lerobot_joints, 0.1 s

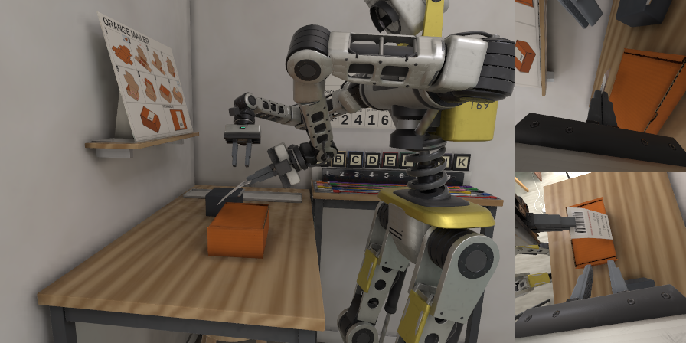R joints 48 62 -46 106 94 -78 -42, 439 -228 197, 11 49 -86, 97 -23 0, 28. L joints 100 -16 -129 108 -153 85 -134, 417 -106 169, 88 -21 -44, -43 10 -90, 0. Torso joints 468. Base. Camera 505 743 349, -12 -98 -18, -99 12 1
{"right_j1.pos": 48.2, "right_j2.pos": 62.1, "right_j3.pos": -45.8, "right_j4.pos": 106.2, "right_j5.pos": 94.1, "right_j6.pos": -77.7, "right_j7.pos": -41.8, "right_grip.pos": 25, "left_j1.pos": 99.5, "left_j2.pos": -15.7, "left_j3.pos": -129.2, "left_j4.pos": 108.1, "left_j5.pos": -152.8, "left_j6.pos": 85.3, "left_j7.pos": -134.4, "left_grip.pos": 0, "t1.pos": 468.4, "forward.pos": 0.0, "left.pos": 0.0, "turn_left.pos": 0.0}

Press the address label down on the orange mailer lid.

{"right_j1.pos": 48.2, "right_j2.pos": 62.1, "right_j3.pos": -45.8, "right_j4.pos": 106.2, "right_j5.pos": 94.1, "right_j6.pos": -77.6, "right_j7.pos": -41.8, "right_grip.pos": 25, "left_j1.pos": 99.5, "left_j2.pos": -15.6, "left_j3.pos": -129.1, "left_j4.pos": 108.1, "left_j5.pos": -152.7, "left_j6.pos": 85.2, "left_j7.pos": -134.4, "left_grip.pos": 0, "t1.pos": 468.4, "forward.pos": -0.1, "left.pos": 0.0, "turn_left.pos": 0.0}
